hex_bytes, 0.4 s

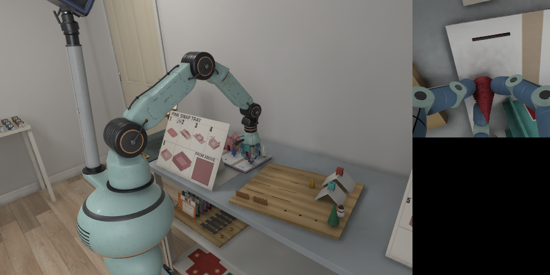R 151 653 1286, -2 100 7, -5 -7 100, 20, tips 0 -16 146, 18 10 146, -16 9 146. Base. Camera 701, -4 38 93, 99 10 0

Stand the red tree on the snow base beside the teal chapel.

8017FB77780080080090A8006E38028C9871802739871802800800800
